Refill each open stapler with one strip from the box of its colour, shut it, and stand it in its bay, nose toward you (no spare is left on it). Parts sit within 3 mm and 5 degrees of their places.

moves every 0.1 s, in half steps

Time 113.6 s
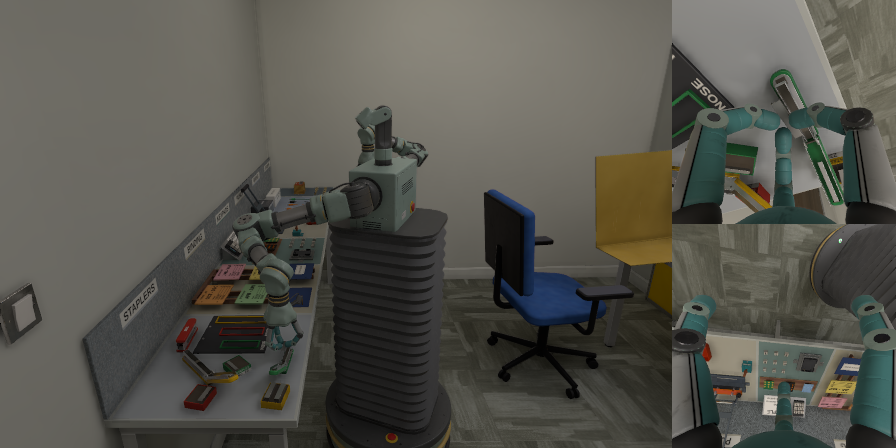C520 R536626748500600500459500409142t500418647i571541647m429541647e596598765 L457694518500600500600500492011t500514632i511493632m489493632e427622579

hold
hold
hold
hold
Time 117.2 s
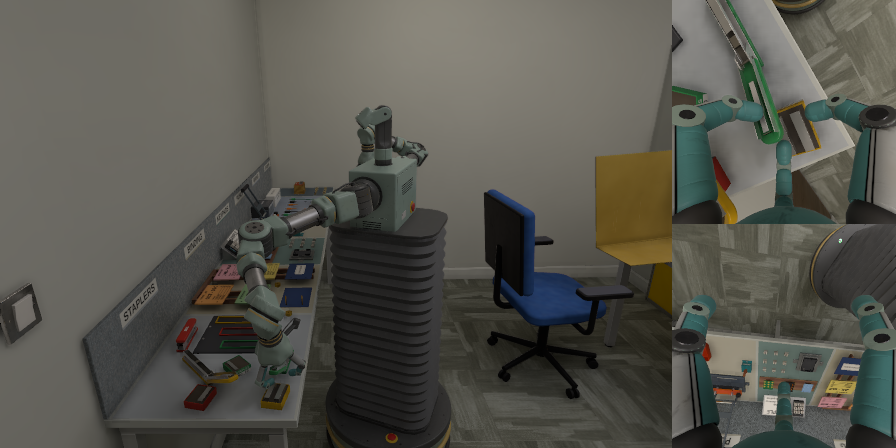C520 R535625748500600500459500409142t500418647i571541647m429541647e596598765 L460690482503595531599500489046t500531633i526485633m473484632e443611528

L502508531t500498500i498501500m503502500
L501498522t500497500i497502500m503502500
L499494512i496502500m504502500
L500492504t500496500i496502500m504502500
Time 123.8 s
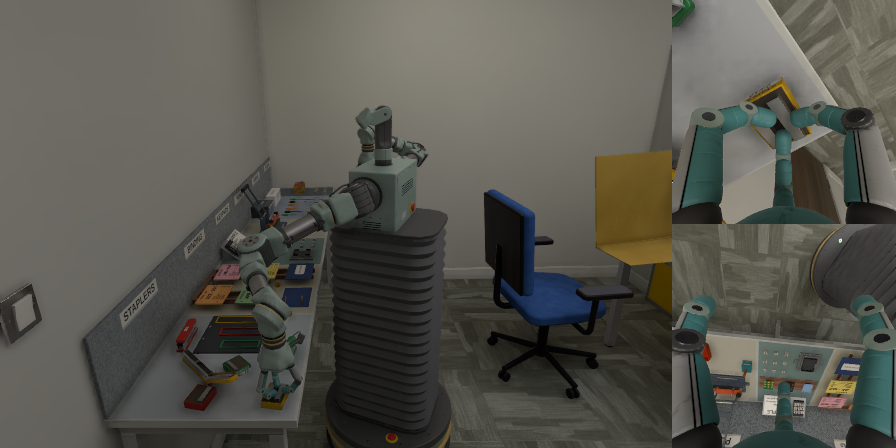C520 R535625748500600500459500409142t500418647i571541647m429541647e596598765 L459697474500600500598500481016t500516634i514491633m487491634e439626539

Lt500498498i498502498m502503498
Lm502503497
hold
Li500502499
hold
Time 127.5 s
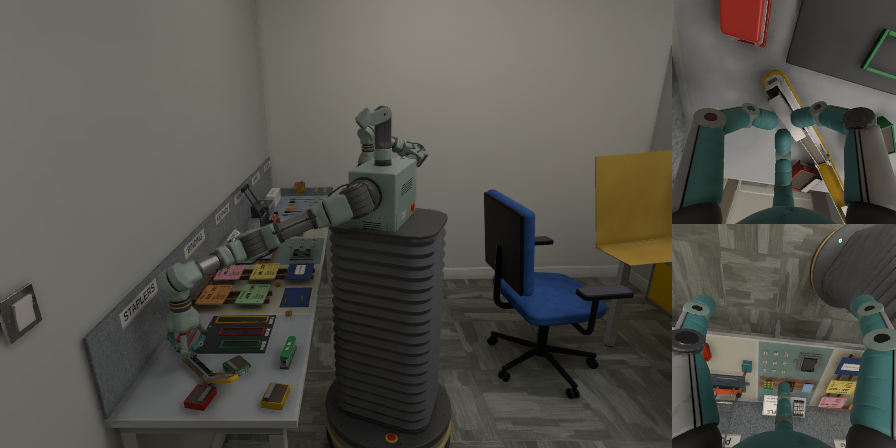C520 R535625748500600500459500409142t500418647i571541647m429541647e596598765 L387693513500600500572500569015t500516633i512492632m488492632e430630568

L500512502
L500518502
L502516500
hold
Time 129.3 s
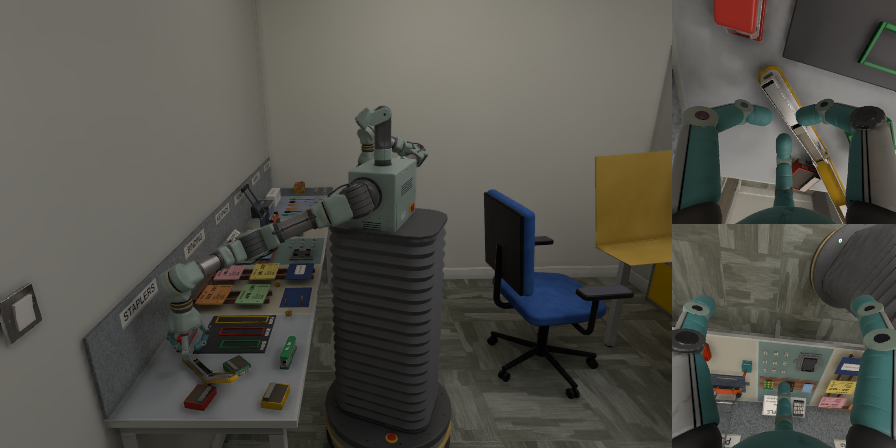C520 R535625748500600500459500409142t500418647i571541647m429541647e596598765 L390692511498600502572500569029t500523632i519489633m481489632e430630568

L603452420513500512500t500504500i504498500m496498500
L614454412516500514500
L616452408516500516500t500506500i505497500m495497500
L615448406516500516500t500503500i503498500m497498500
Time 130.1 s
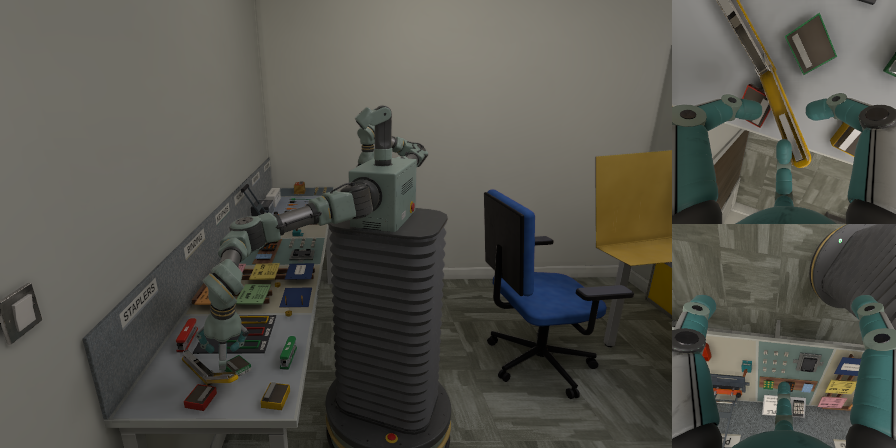C520 R535625748500600500459500409142t500418647i571541647m429541647e596598765 L424674482482596519572500570052t500534635i529483636m471483636e435611540

L566492440i502499502m498499502
L548524456
L534546468
L523552477
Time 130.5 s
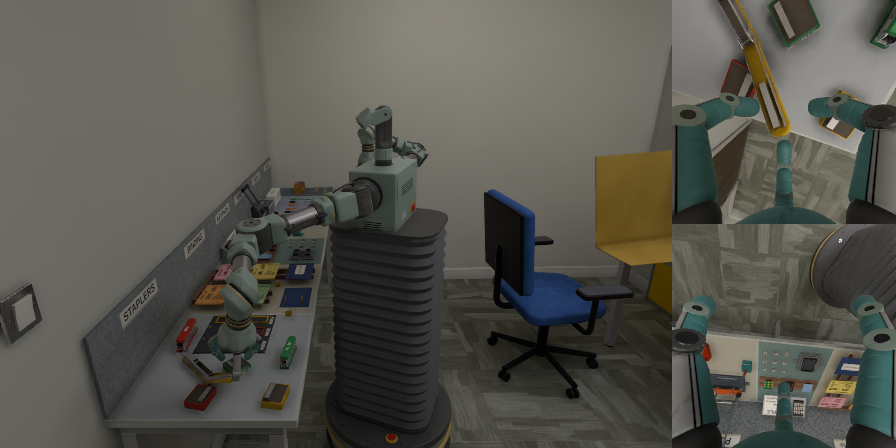C520 R535625748500600500459500409142t500418647i571541647m429541647e596598765 L433676473479595522572500569056t500536638i531482638m469482637e442610529

L509544493
L493532509t500498498i497501496m503502496
L483518520t500497498i498501500m502501500
L479510522t500496498i496503499m505502499
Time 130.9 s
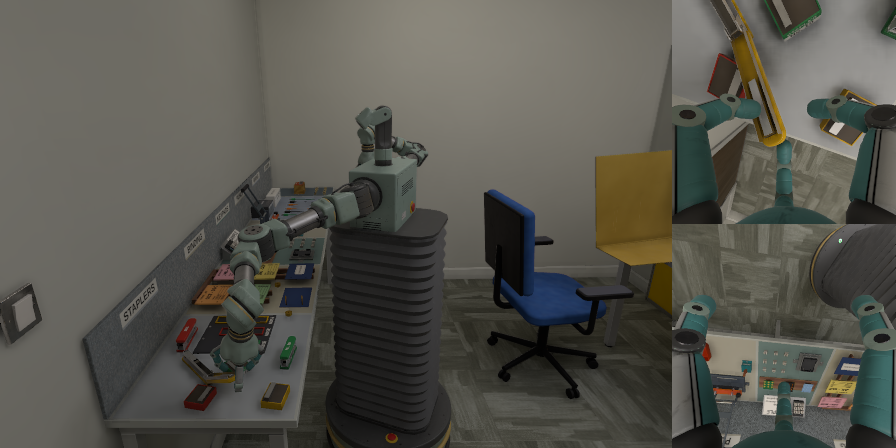C520 R535625748500600500459500409142t500418647i571541647m429541647e596598765 L433683473479595522572500569052t500534636i529483636m471483635e442615529

L484500516t500497497i497502497m503502497
L489496509t500500501i498501498m502501498
L494490501t500499501i496502498m504502498
L496488500
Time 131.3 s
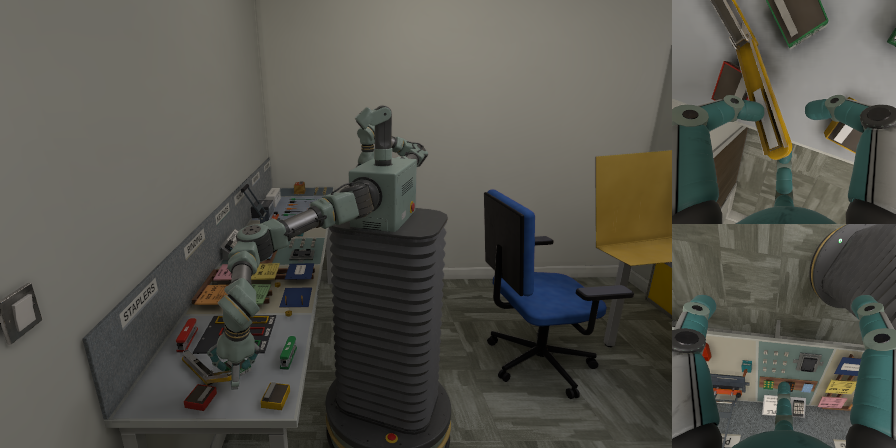C520 R535625748500600500459500409142t500418647i571541647m429541647e596598765 L431683475479595522572500570046t500532636i526485634m473485634e441615531

L498484498t500497500i496502499m505503499
L498480500t500499500i499500500m502501500
L493468505t500499499i498501499m503501499
L484454514t500501500i501500500m500499500
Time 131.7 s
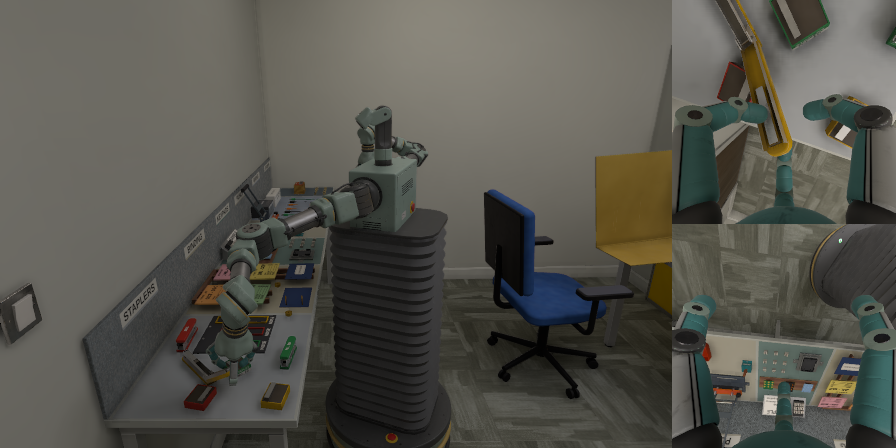C520 R535625748500600500459500409142t500418647i571541647m429541647e596598765 L430681475479595522572500570040t500530636i523486633m476487634e441613531

L472436527t500499500i499501500m502501499
L461428539496500498500t500499500i499501500
L447430554480500479500t500496498i491505495m509505495
L435440566459500461500t500491494m509505495e436516641
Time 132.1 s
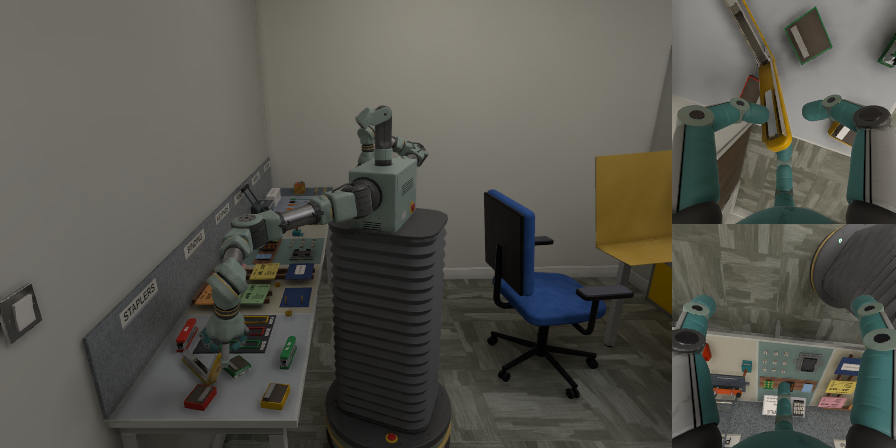C520 R535625748500600500459500409142t500418647i571541647m429541647e596598765 L424670480481596519572500570035t500528635i520488632m479488632e435608539

L428456578442500444500
L423470583435500439500t500494497i497502499m504502498
L423486583435500439500i497501500m504502499
L423502581441500442500t500498500i496501500
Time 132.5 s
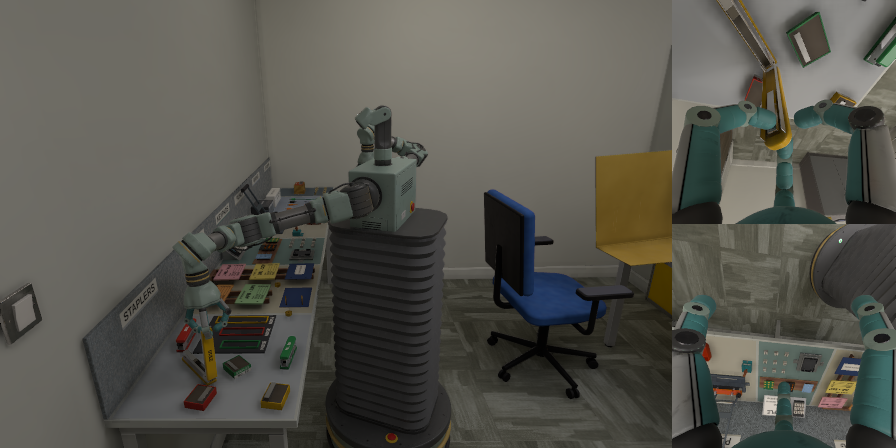C520 R535626748500600500459500409142t500418647i571541647m429541647e596598765 L412664492514598485572500570021t500520630i516492629m484492630e428618565

L426516579457500458500t500497500i496502499m505502499
L428526578i496502499
L430538574
L432546574500500500500
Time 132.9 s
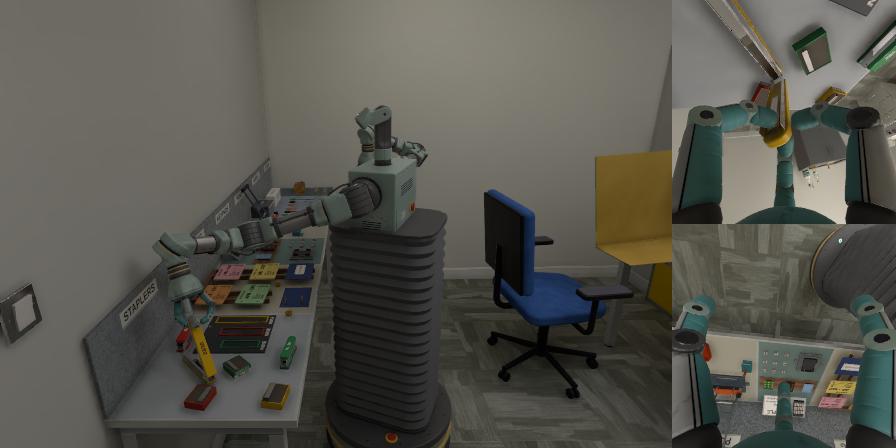C520 R535626748500600500459500409142t500418647i571541647m429541647e596598765 L400667505532589467572500570018t500517630i516493631m485493630e428626575

L433552586509500507500t500505505i501498503m498498504
L435554597516500516500t500516513i511491510m487491512
L445552586529500528500t500523514i516488511m481487514
L456548565538500537500i518489509m481488510
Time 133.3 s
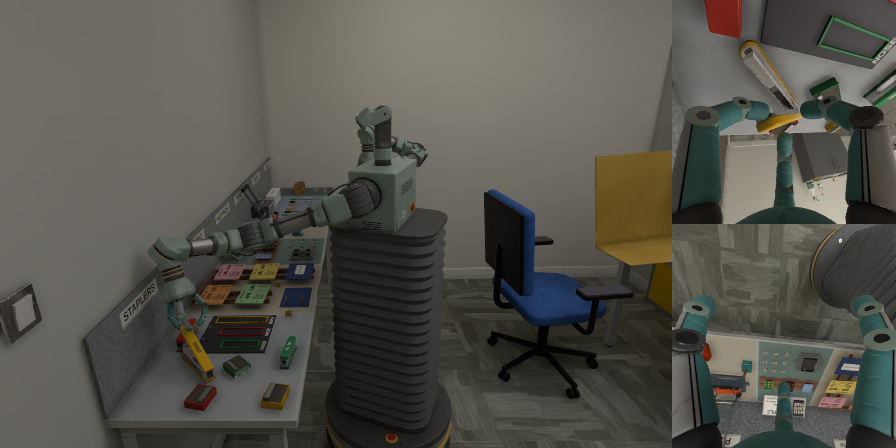C520 R535626748500600500459500409142t500418647i571541647m429541647e596598765 L388676520525593474572500570045t500532642i526485641m474486641e429628579

L466550542545500544500t500510503i512493505
L472554531545500544500
L477552521532500532500i502499501
L484542516t500502500
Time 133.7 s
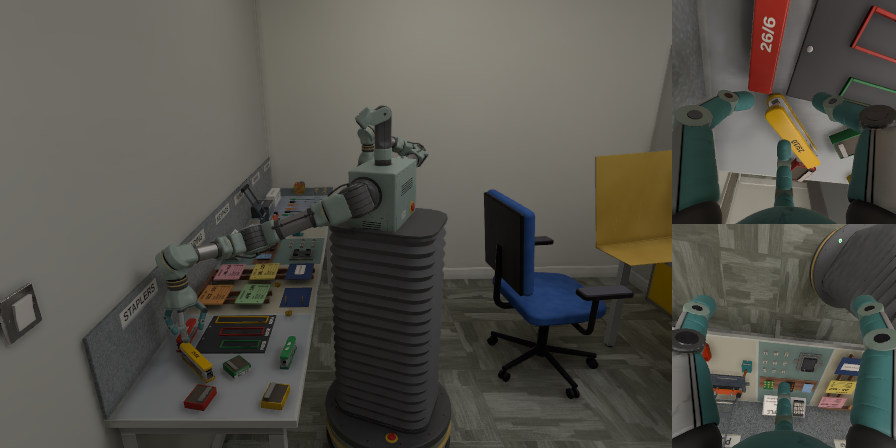C520 R536625748500600500459500409142t500418647i571541647m429541647e596598765 L382686528503600497572500570069t500542645i537479646m463479645e430631579

L493526509
hold
hold
L502500500
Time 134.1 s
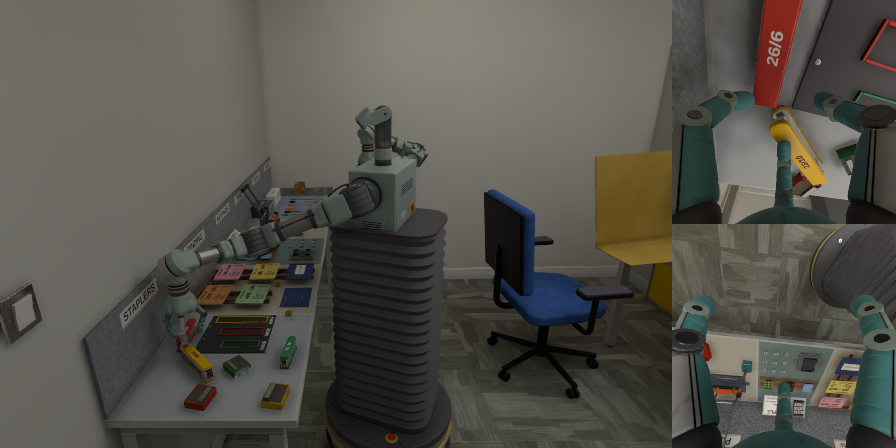C520 R535626748500600500459500409142t500418647i571541647m429541647e596598765 L381689529500600499571500570070t500543646i537479646m462478645e430633579

hold
Lm501500501
L505496493502502500500
L510488483m501500501
L523484461t500495494i496502494m505503494
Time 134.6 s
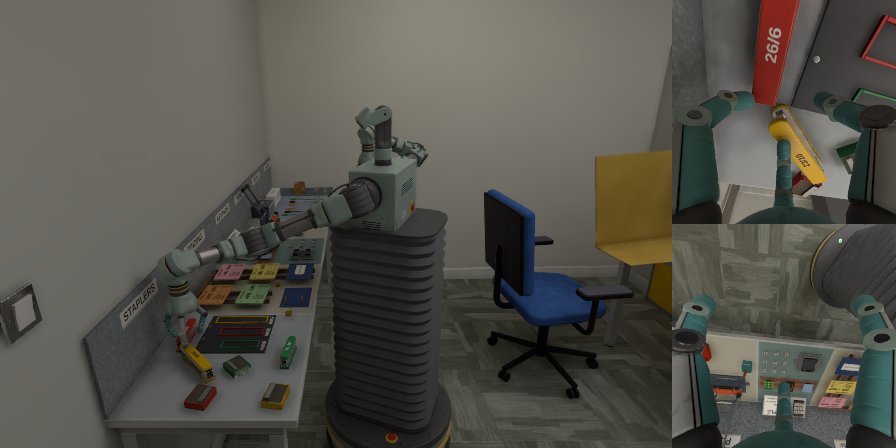C520 R535626748500600500459500409142t500418647i571541647m429541647e596598765 L382688528500600500572500569069t500543645i537479645m463479646e430633578

L537484434m504502494
L547486415500502500500i497501497m502501497
L552490408t500494499i492504498m507504498
L547496417t500500499i499501499m500500499
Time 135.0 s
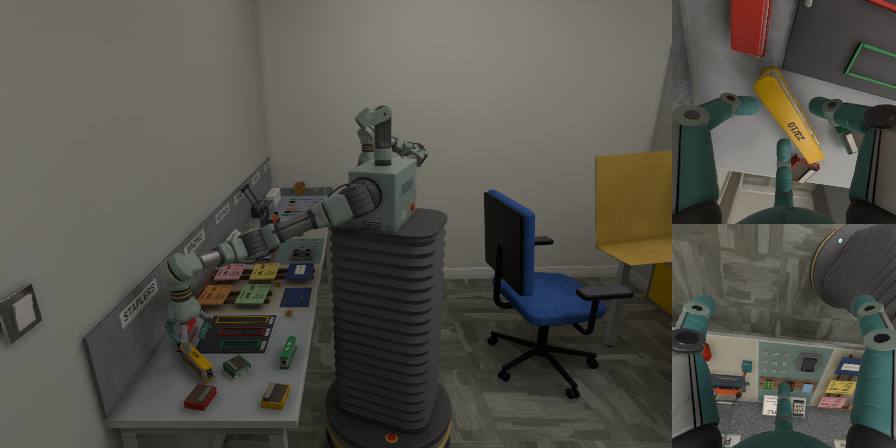C520 R535625748500600500459500409142t500418647i571541647m429541647e596598765 L389686514500600500573500569054t500535640i530482640m470482640e430632572

L536506436t500498500i495503498m505503498
L523510461t500493499i491506496m510506496
Lt500502500i503499500m497499500
Lt500504500i506497501m494497501
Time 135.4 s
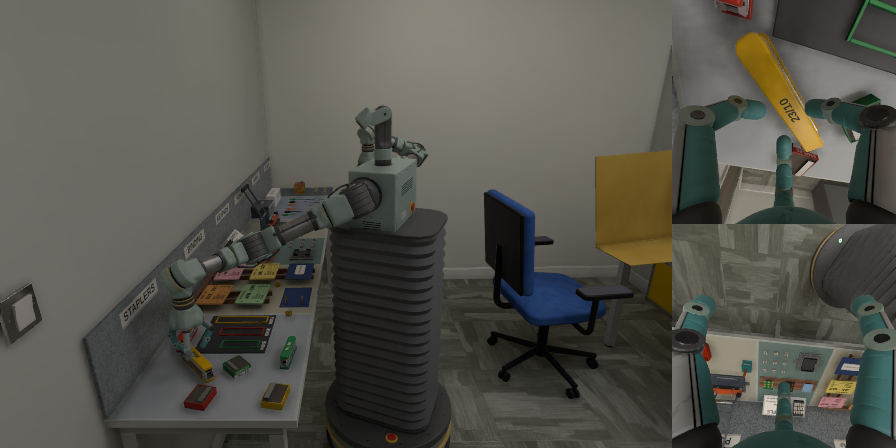C520 R535625748500600500459500409142t500418647i571541647m429541647e596598765 L392688508500600500573500569049t500534639i527484638m473484638e432632565

hold
hold
L504516500
L504536500
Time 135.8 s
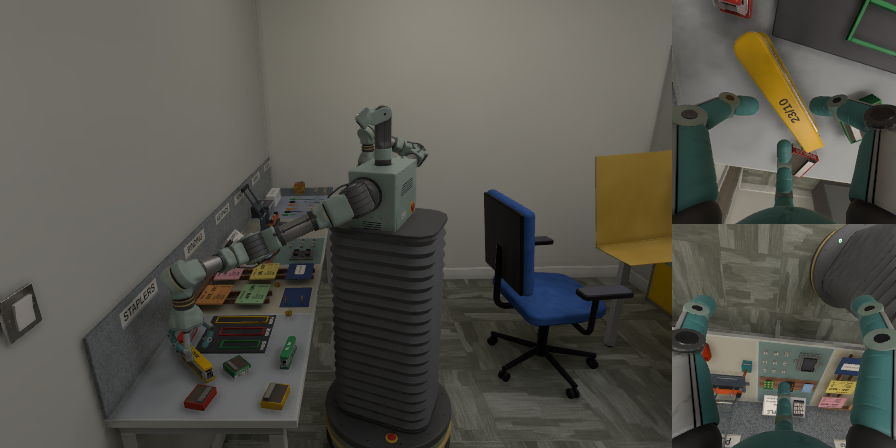C520 R535625748500600500459500409142t500418647i571541647m429541647e596598765 L392689508500600500573500569059t500537640i532482639m468482639e432633565

L504554500
L502556498
L502546498
L502534500
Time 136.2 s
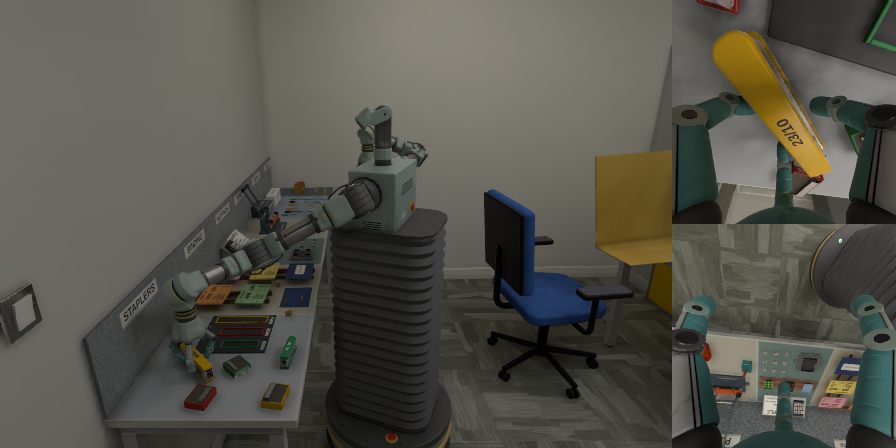C520 R535625748500600500459500409142t500418647i571541647m429541647e596598765 L393698508500600500573500569059t500537639i532482639m468482639e434638564

hold
hold
L502500500
Lt500498498i497502495m503502495
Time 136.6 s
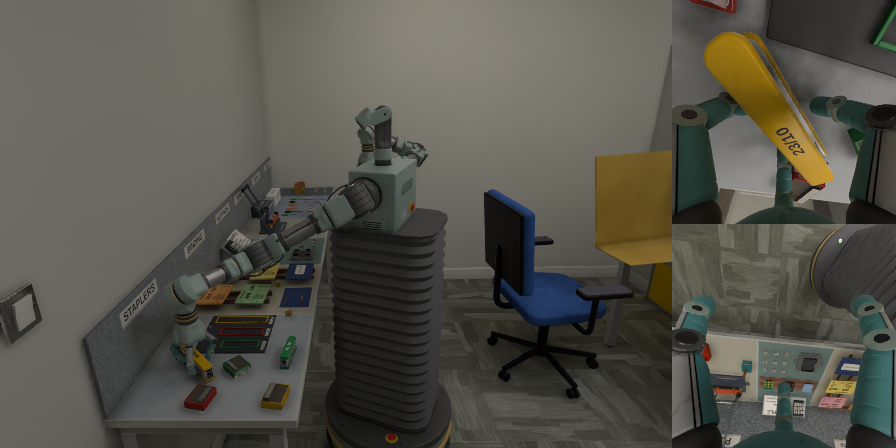C520 R535625748500600500459500409142t500418647i571541647m429541647e596598765 L393700508500600500573500569058t500537639i532482639m468482639e435639564

Lt500488493i490506493m510506493
L502498498i490505495m510506495
Li491505498m509505498
Li490506499m510506499
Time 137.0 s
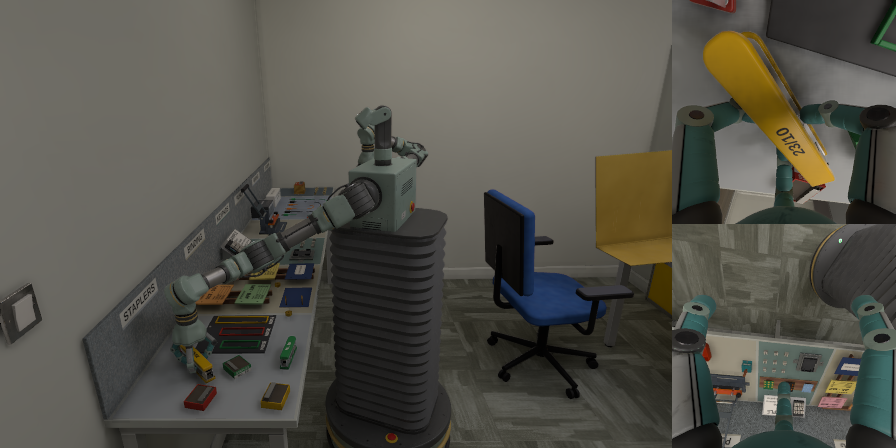C520 R535625748500600500459500409142t500418647i571541647m429541647e596598765 L393700508500600500573500569034t500526633i521488633m479488633e435639564

Lt500498500i490506499m510505499
Lt500497500i495503499m505503499
Lt500497500i501500500m504502500
Lt500499500i499500500m501500500
Lt500496498i495502497m504502497
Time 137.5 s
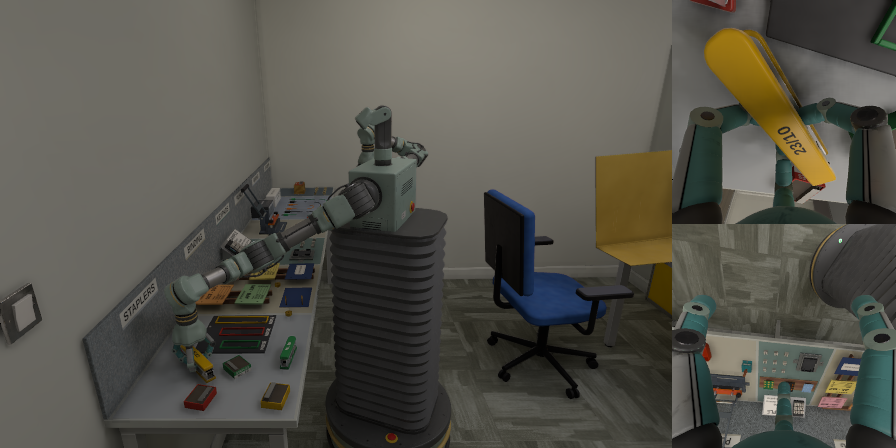C520 R535625748500600500459500409142t500418647i571541647m429541647e596598765 L393700508500600500573500569022t500524633i515491633m486491633e435639563

Lt500494497i491505495m507504495
Lt500492496i491506494m509506494
Lm507506495
Lt500491496i495506496m505506496
Li496506497
Li497506497m503506497
Lm503507497
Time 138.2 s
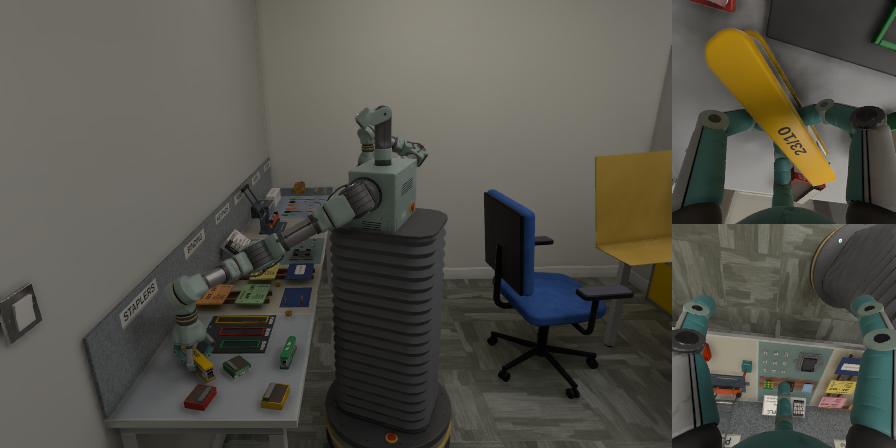C520 R535625748500600500459500409142t500418647i571541647m429541647e596598765 L393700508500600500573500569015t500522633i509492631m491492631e435639564

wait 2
L504474502t500491495i497507497
L505452509500504500500
L509442523500524500500e480472544
L517446542500546500500t500492496i495506495m505506495
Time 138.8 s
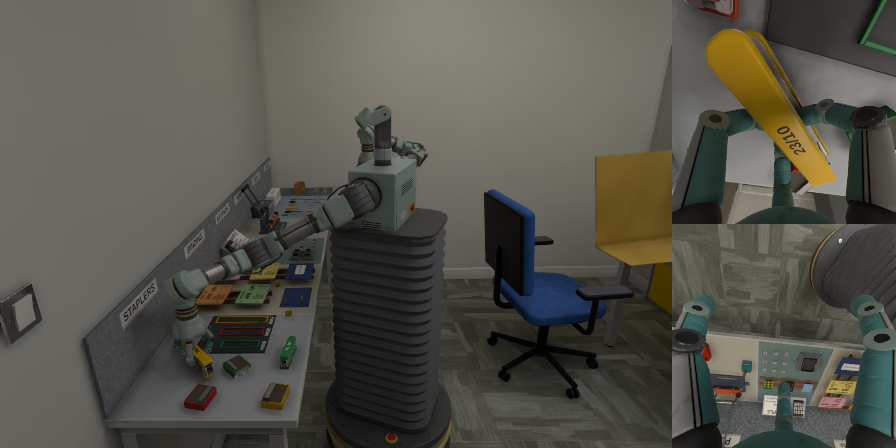C520 R535625748500600500459500409142t500418647i571541647m429541647e596598765 L393695509500600500575500566014t500522633i509492631m491492631e433637567

L523466561500566500500
L527482572500578500500
L528494578500584500500
L530498580500588498500
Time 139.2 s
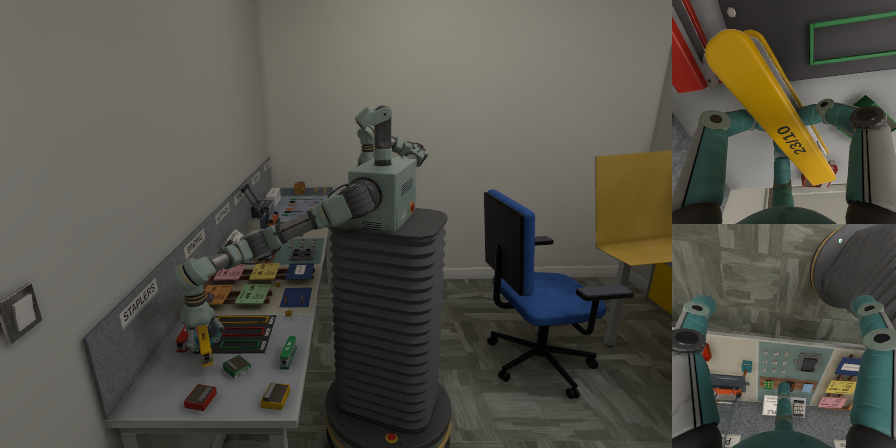C520 R535625748500600500459500409142t500418647i571541647m429541647e596598765 L397692520499600500595501531014t500522633i508492631m492492631e431635581

L530498580500588498500
L530498580500588498500
L530498582500588500500
L530500582500588498500
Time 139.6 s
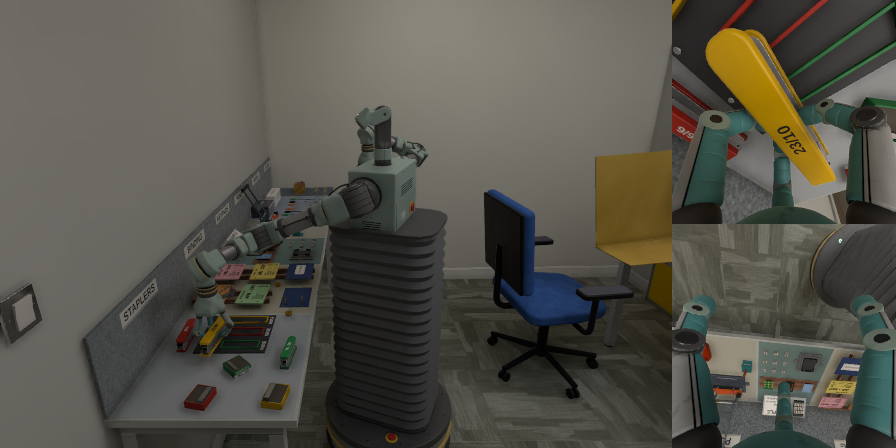C520 R535625748500600500459500409142t500418647i571541647m429541647e596598765 L401692533499600500598501480014t500522633i508492631m492492631e432634597

L530500580500588498500
L528500580500588498500
L528500578500588500500
L528500580500588500500e522480579
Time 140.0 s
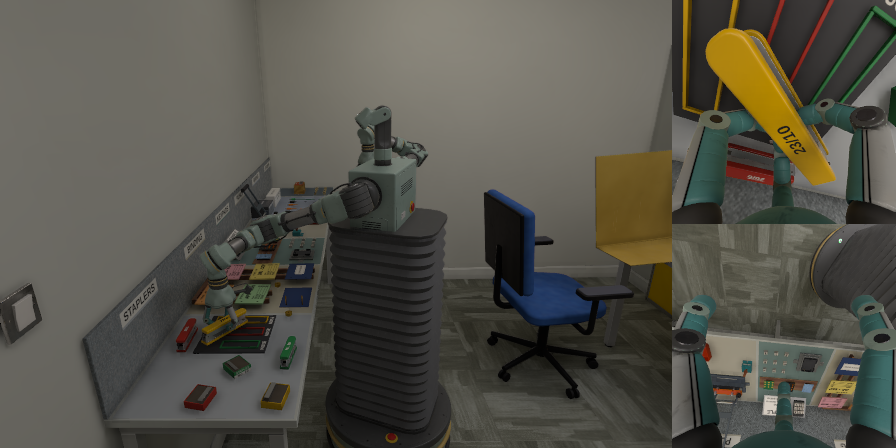C520 R535626748500600500459500409142t500418647i571541647m429541647e596598765 L406693547500600500576500435014t500522633i508492631m492492631e435632611

L530500580500586500500e526478580
L530498580500586498500
L530500580500586498500
L526500578500586498500
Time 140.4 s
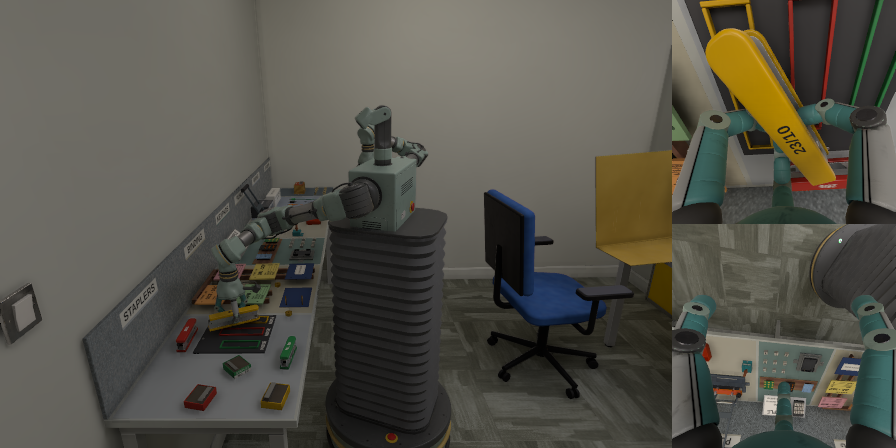C520 R535626748500600500459500409142t500418647i571541647m429541647e596598765 L411693561500600500536500407014t500522633i508492631m492492631e440629624

L524508567500574498500
L520512551500558500500
L512510530500536500500
hold
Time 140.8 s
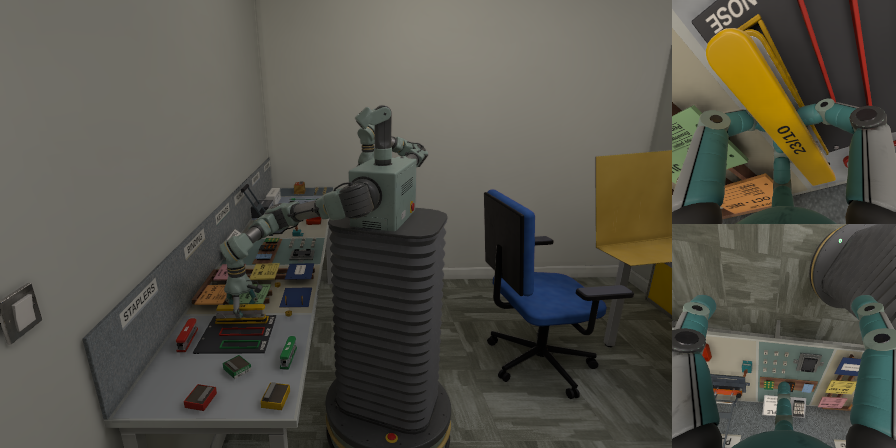C520 R536626749500600500459500409142t500418647i571541647m429541647e596598765 L414696571500600500500500400014t500522633i508492631m492492631e445629633

L502500500
L502498498
hold
hold
L502498498
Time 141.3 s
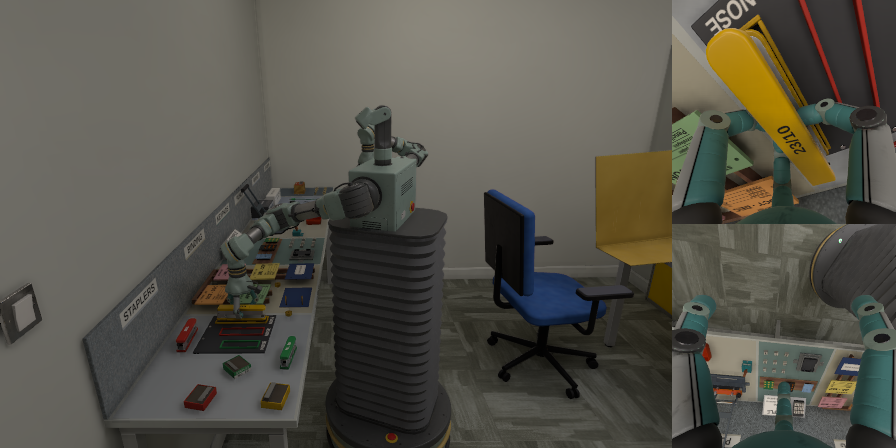C520 R535626748500600500459500409142t500418647i571541647m429541647e596598765 L414696571500600500497500400014t500522633i508492631m492492631e445629633

L500502496500498500500
L501508494
L501510494
L500510496
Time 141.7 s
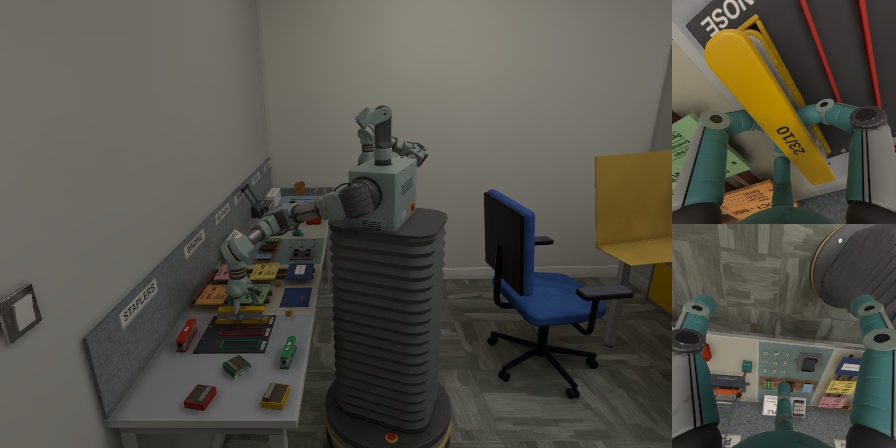C520 R535626748500600500459500409142t500418647i571541647m429541647e596598765 L414698571500600500498500400014t500522633i508492631m492492631e446630633

L502508496
L500494498
hold
L500492496
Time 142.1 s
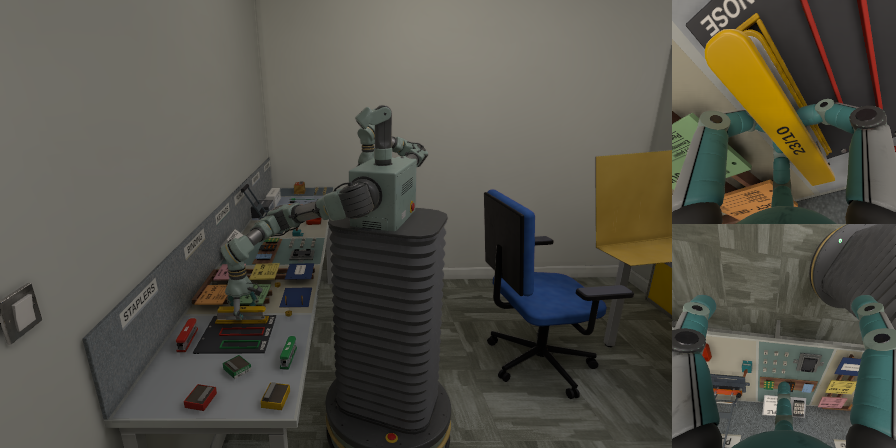C520 R535626748500600500459500409142t500418647i571541647m429541647e596598765 L414698571500600499498499400013t500522633i508492631m493492631e446630633

hold
hold
hold
L502492498
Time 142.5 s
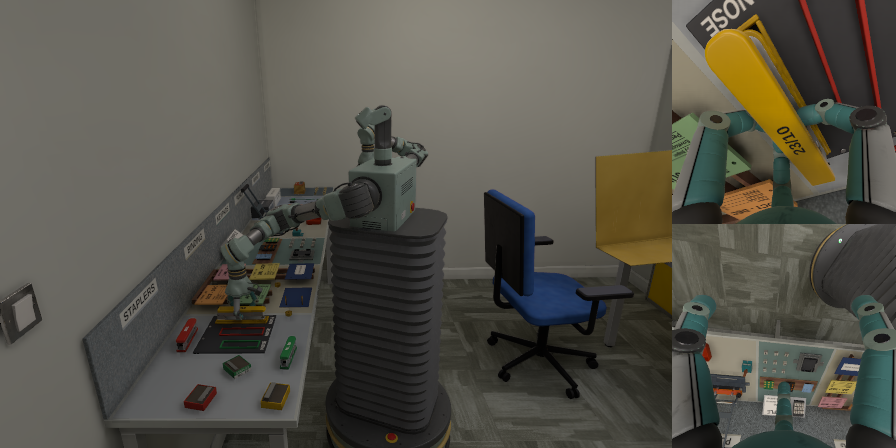C520 R535626748500600500459500409142t500418647i571541647m429541647e596598765 L414698571500600499498499400013t500522633i508492631m493492631e446630633

L502490498
L500490498
L500492498
hold
hold
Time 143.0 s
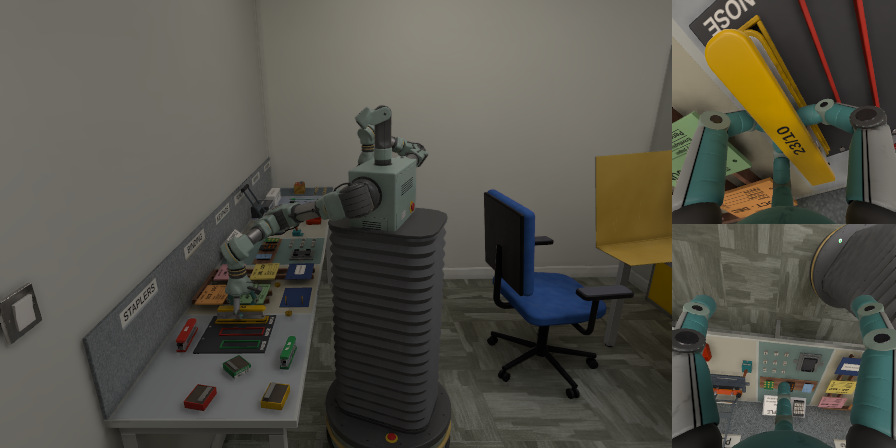C520 R535626748500600500459500409142t500418647i571541647m429541647e596598765 L414697571500600500498500400013t500522633i508492631m493492631e445630633

hold
L502498498
L502502496
L502508496502500500500
L502510496
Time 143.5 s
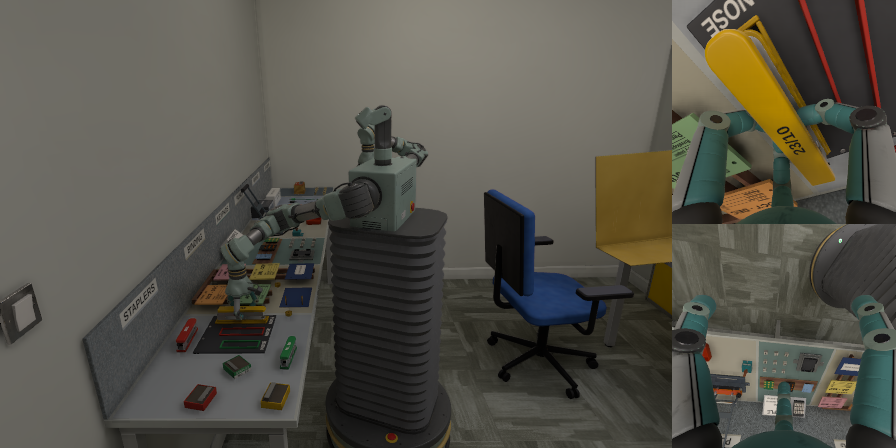C520 R535626748500600500459500409142t500418647i571541647m429541647e596598765 L414698571500600500498500400013t500522633i508492631m493492631e446630633

L500508496
hold
L500498496t500496498i498503498m502503498
Lt500500501i500501500m500501500
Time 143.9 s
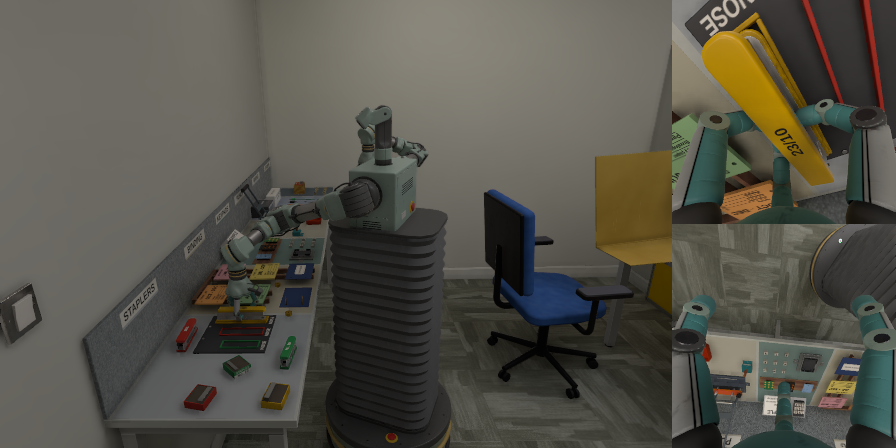C520 R536626749500600500459500409142t500418647i571541647m429541647e596598765 L414698571500600500498500400014t500522633i508492631m493492631e446631632

Lt500502500i501500500m499500500
L502496498t500502499i503499500m497499500
Lt500503499i504498500m496498500
Lt500506499i510495500m490495500
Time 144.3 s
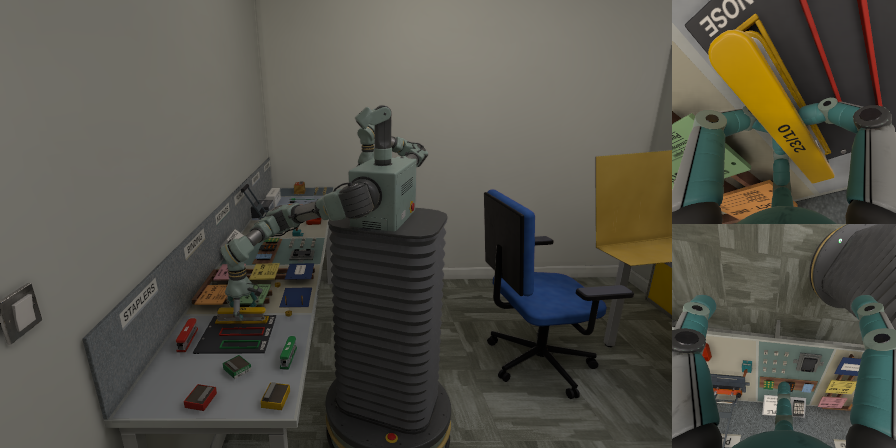C520 R535626748500600500459500409142t500418647i571541647m429541647e596598765 L414698571500600500498500400021t500525632i511490631m489490631e446630633

Lt500510503i517492502m483492502
Lt500507502i515494502m485494502
Lt500503500
Lt500501500i506499502m494499502
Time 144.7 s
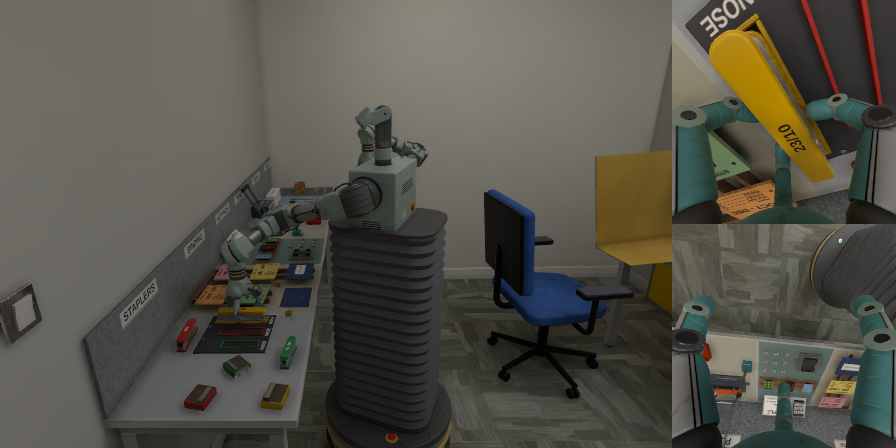C520 R535626748500600500459500409142t500418647i571541647m429541647e596598765 L414698571500600500498500400048t500533634i526483633m474483633e446630632

Lt500501501
hold
hold
L500474498
L497450496500498500500
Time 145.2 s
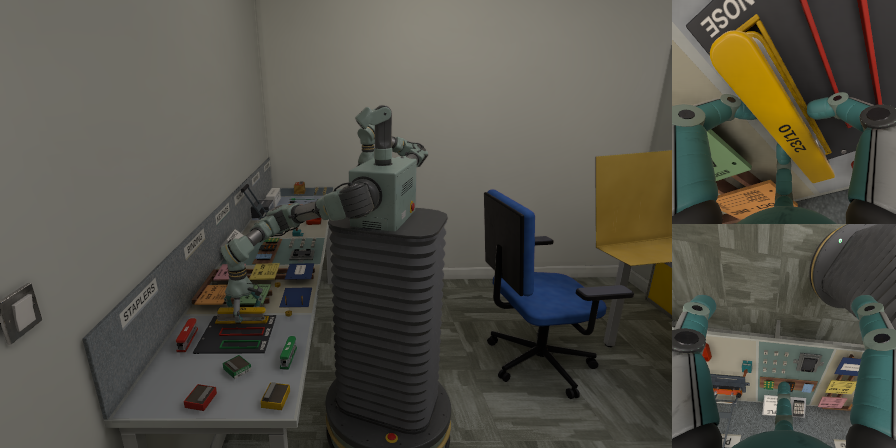C520 R535626748500600500459500409142t500418647i571541647m429541647e596598765 L414697571500600500498500400051t500534635i529483634m471483634e445630633

L481430488500486500500
L467428476500466500500t500501502i503498505m497498505
L443444459500436500500t500503505m496498505
L426468446500410500500
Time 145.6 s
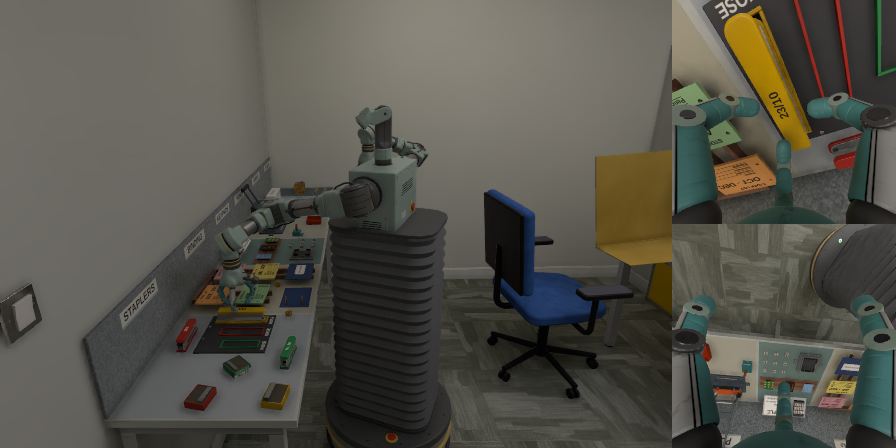C520 R536626749500600500459500409142t500418647i571541647m429541647e596598765 L409686568500600500514500401056t500535637i532482638m468482638e441623630

L411490436500394500500t500502502
L404502433500386500500
L400506431500384502500
L400508431500384502500
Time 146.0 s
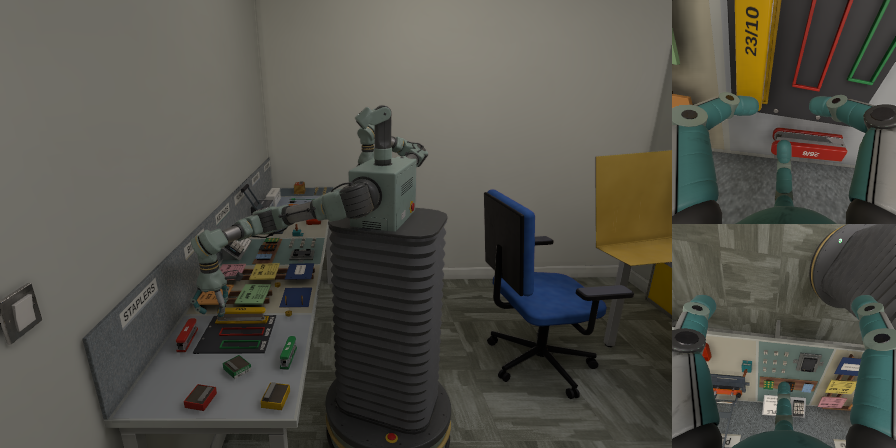C520 R535626748500600500459500409142t500418647i571541647m429541647e596598765 L394686558501600500570499428059t500537639i532481639m467481639e434627614

L402508431500386502500e469518375
L406508434502390502500
L420512446502408502500
L441518458500430502500
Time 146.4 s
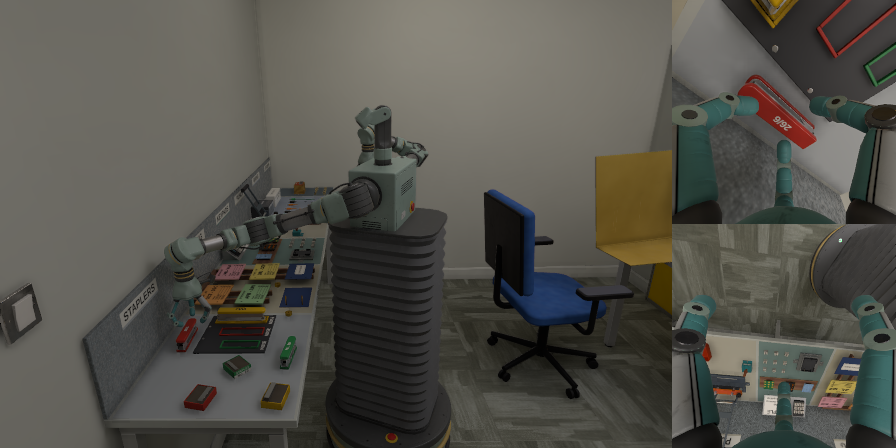C520 R535626748500600500459500409142t500418647i571541647m429541647e596598765 L378687547501600500598499483059t500537639i532481639m467481639e430629593

L467516476500458502500
hold
hold
hold
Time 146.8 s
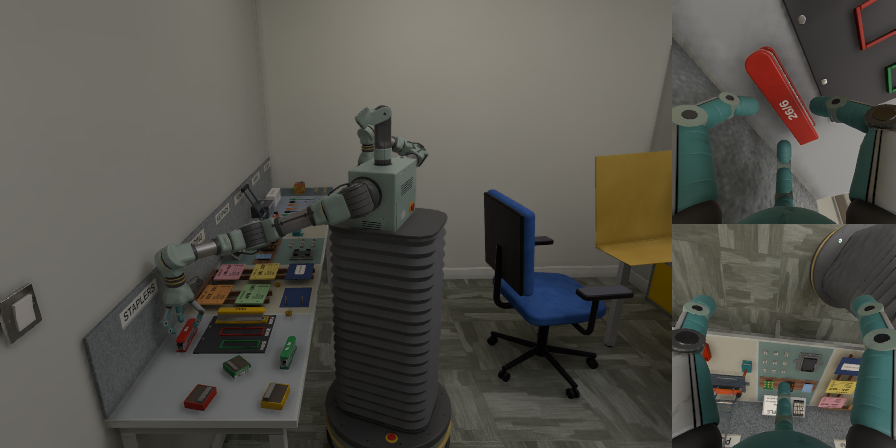C520 R535625748500600500459500409142t500418647i571541647m429541647e596598765 L373690544501600500600499501059t500537639i532481639m467481639e429630586

hold
hold
L502516498
L502534498
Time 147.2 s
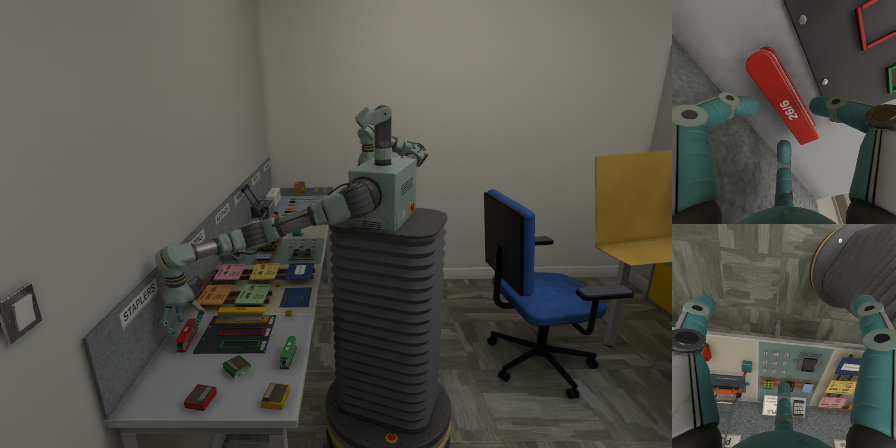C520 R535626748500600500459500409142t500418647i571541647m429541647e596598765 L373690544500600500600500501059t500537639i532481639m467481639e429630586

L502550498
L502552500
L502542500
L502530500
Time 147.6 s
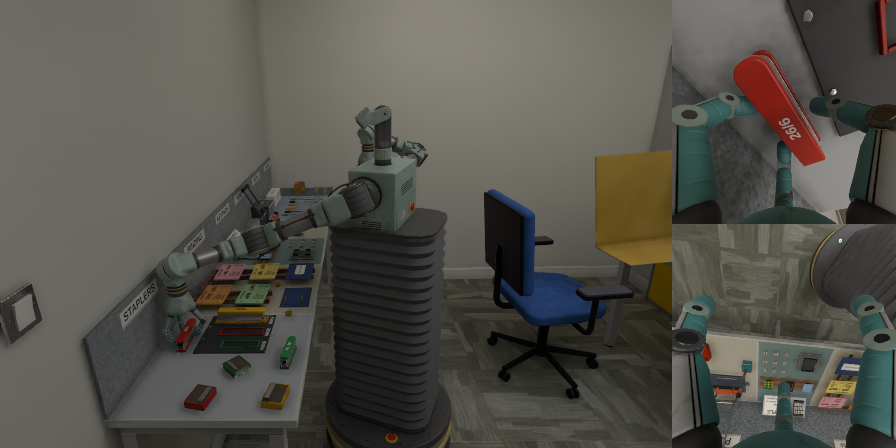C520 R535626748500600500459500409142t500418647i571541647m429541647e596598765 L373699544500600500600500501059t500537639i532481639m467481639e431634584

L502514498
hold
L502500498
Lt500498498i497502495m504502495
